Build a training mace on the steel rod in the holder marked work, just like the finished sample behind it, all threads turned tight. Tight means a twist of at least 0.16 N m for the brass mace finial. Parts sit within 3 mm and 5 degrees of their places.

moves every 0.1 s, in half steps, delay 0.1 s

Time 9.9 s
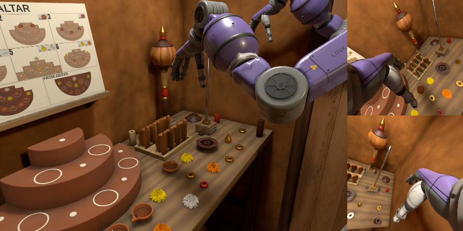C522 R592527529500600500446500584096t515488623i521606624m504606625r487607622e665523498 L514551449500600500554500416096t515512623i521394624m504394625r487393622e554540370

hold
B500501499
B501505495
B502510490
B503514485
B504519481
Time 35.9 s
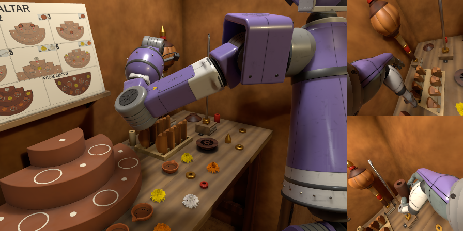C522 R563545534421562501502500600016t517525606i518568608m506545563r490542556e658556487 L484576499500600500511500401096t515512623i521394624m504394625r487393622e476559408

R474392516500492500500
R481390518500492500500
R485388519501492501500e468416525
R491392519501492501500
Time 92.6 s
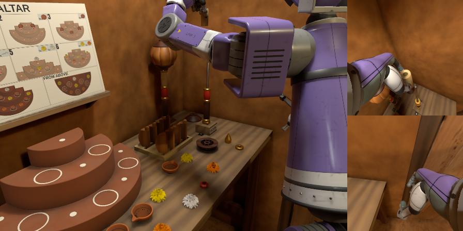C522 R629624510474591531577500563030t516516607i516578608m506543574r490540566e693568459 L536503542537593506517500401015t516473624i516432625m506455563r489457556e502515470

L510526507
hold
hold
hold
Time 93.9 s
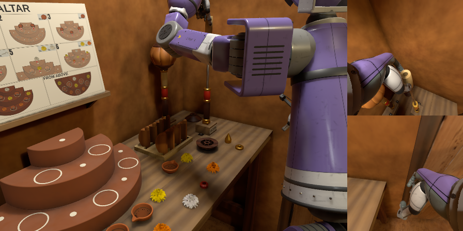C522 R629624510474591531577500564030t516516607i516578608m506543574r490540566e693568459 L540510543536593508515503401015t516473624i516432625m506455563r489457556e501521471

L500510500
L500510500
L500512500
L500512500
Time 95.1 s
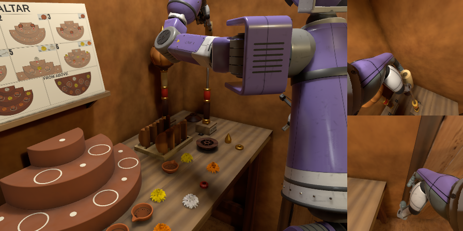C522 R629624510474591531577500564030t516516607i516578608m506543574r490540566e693568459 L540517544536593508515503401015t516473624i516432625m506455563r489457556e499526469

L499580501
L499598501
L500610500
L500610500e479562464
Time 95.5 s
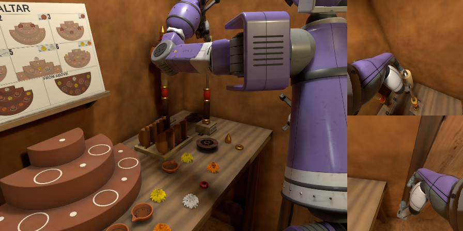C522 R629624510474591531577500564030t516516607i516578608m506543574r490540566e693568459 L540533544536593508515503401015t516473624i516432625m506455563r489457556e497536466

L500612500
L500610500t500486497
L500610500
L500602500
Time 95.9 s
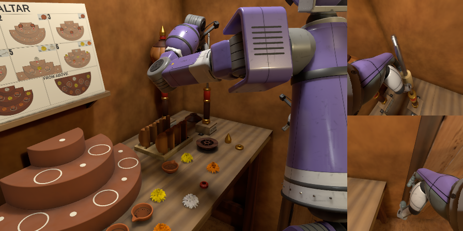C522 R629624510474591531577500564030t516516607i516578608m506543574r490540566e693568459 L540557544536593508515502401015t516474624i516433625m506455563r489457556e493548459

L499580501
L499556501
L500526500
hold
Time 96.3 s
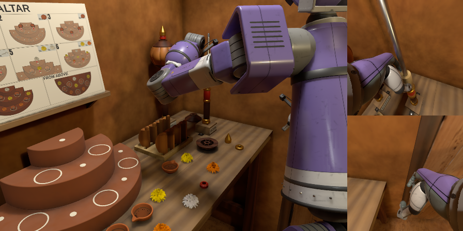C522 R629624510474591531577500564030t516516607i516578608m506543574r490540566e693568459 L540572544536593508515502401015t516474624i516433625m506455563r489457556e493557454

hold
L500502500t500489497i501510497
Lt500496499i500504499
Lt500501500i500499500
Lt500501500i500499500
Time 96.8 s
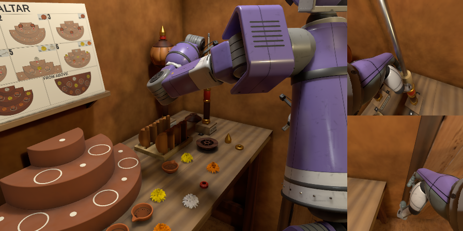C522 R629624510474591531577500564030t516516607i516578608m506543574r490540566e693568459 L540573544536593508515502401016t516474624i515432625m506455563r489457556e493557454

Lt500502500i501498500
Lt500502500i500498500
Lt500506500i500494500m500500502r500501502
Lt500508500i500492500m500501504r500501503
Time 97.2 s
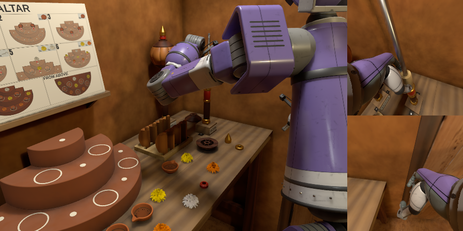C522 R629624510474591531577500564030t516516607i516578608m506543574r490540566e693568459 L540573544536593508515502401021t516478624i515428625m506455563r489457556e493557454

Lt500510501i500489501m500501504r500501503
Lt499516501i499483501m500501504r500501503
Lt499523500i499478500m500500506r501502504
Lt500523498i500478498m500500506r501502506
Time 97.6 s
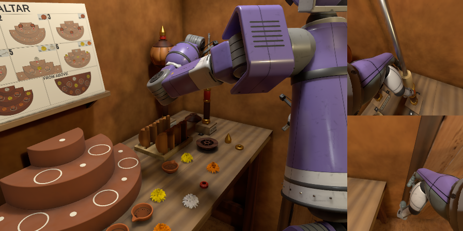C522 R629624510474591531577500564030t516516607i516578608m506543574r490540566e693568459 L540573544536593508515502401049t515496625i515408626m506457569r490459561e493557454

Lt500516497m500500505
Lt500508498r500500504
hold
Lr500500501
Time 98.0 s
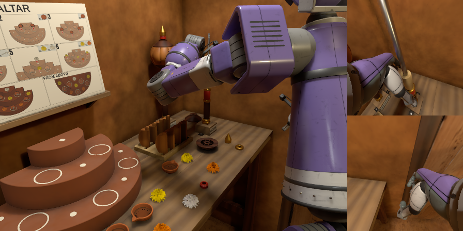C522 R629624510474591531577500564030t516516607i516578608m506543574r490540566e693568459 L540573544536593508515502401071t515512623i515396624m506457574r490460566e493557454

hold
L492496500t500490502i500504501
L473488497t500484502i500510501
L453478486500502500500t500484499i500512501
L444472469500510500500t500488494i500508499
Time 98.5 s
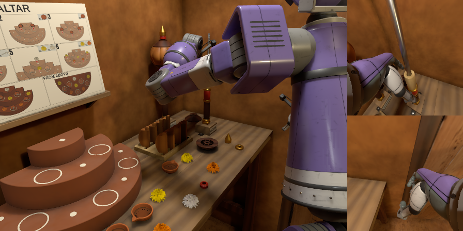C522 R629624510474591531577500564030t516516607i516578608m506543574r490540566e693568459 L536571543536593508515502401055t515501625i515405626m506457574r490460566e492557453

L455480452499518499500t500490487i500508491
L488498437499528499500t501490485i500510485
L520514426499534499500t500495493i500508490e470498450
L536522424499538499500t500495497i500504498m500500499r500500499e474500451
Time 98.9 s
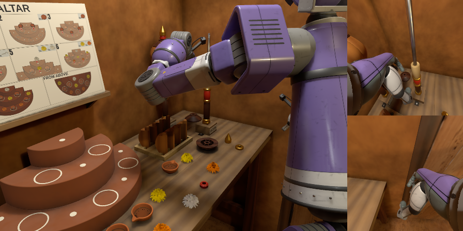C522 R629624510474591531577500564030t516516607i516578608m506543574r490540566e693568458 L530569532537593502500502400033t516486611i515419615m506457574r490460566e485554445

L537524425499538499500t500499497i500501496m500500501r500500499
L539528427499540499500t500500499i500500499m499500500
L540530428499540499500t500497499i501504498m500500498r500500498
L540534434497538497500t500500499i500501496m500499500r500500501
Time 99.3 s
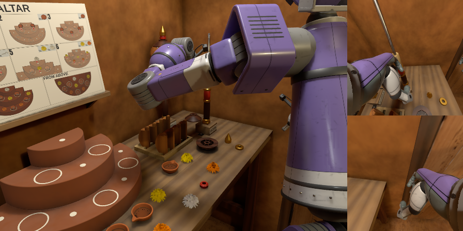C522 R629624510474591531577500564030t516516607i516578608m506543574r490540566e693568458 L538574516537593491472502404031t516484609i515421612m506457574r490460565e480555435

L542538435497538497500t500498499i500502499m501500500r500500501
L543540436499538499500t500495498i500504499m500500498r500499498
L546546439499540499500t500501500i500499500m500500501r500500501
L548550446499538499500t500503499i500498497r500500501
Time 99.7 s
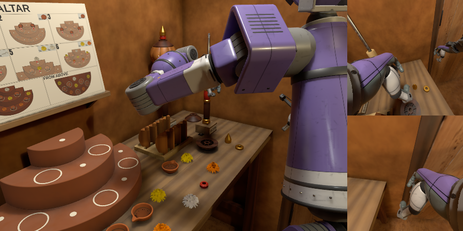C522 R629624510474591531577500564030t516516607i516578608m506543574r490540566e693568458 L548583500533592480444502417025t516480607i516425610m506456572r490459564e479558429

L551556452499538499500t500504500
L550558459500538500500
L548562469500538500500
L546562480499538499500
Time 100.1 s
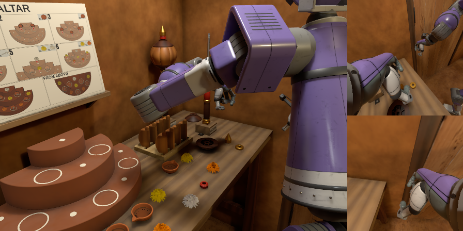C522 R629624510474591531577500563030t516516607i516578608m506543574r490540566e693568458 L557594491527592472425502434030t516484607i516422607m506456574r490460566e482563430

L544564491499538499500
L543566504500538500500
L542568517500538500500
L538568527500536500500
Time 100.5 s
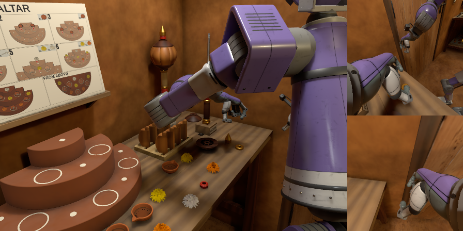C522 R629624510474591531577500563030t516516607i516578608m506543574r490540566e693568458 L566608490519592465410502457030t516484607i516422607m506456574r490460566e491571437

L534572531500532500500
L525580529500524500500
L516584521500518500500
L507574510
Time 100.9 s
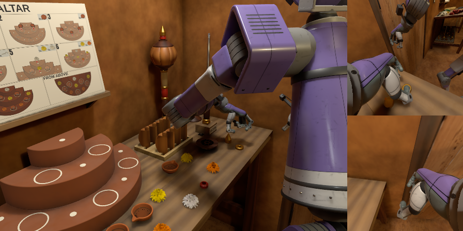C522 R629624510474591531577500563030t516516607i516578608m506543574r490540566e693568459 L572626496511591460402503479030t516484607i516422607m506456574r490460566e508578449

L502554504
L499528501
L500506500501500501500
L500500500
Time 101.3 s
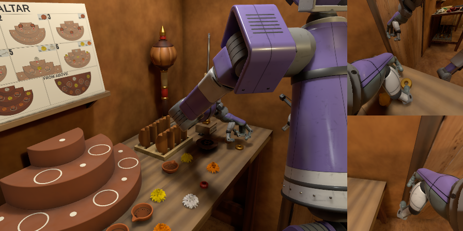C522 R629624510474591531577500564030t516516607i516578608m506543574r490540566e693568458 L572633496510591460402502480030t516484607i516422607m506456574r490460566e511580449

hold
hold
hold
L501518499
L503538497t500498500i500503499m500500499r500500499
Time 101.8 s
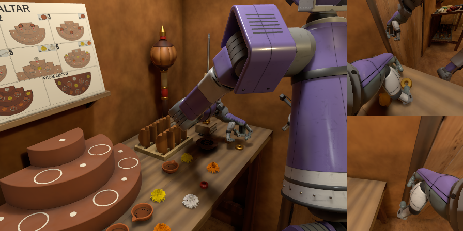C522 R629624510474591531577500564030t516516607i516578608m506543574r490540566e693568458 L572633496510591461402502480030t516484607i516422607m506456574r490460566e510580449

L504546496t500499499i500502500m499500500r499500500
L501538499t500498500i500502500m500500499r500500499
L500522500t501499500m500500501r500500501
L500508500
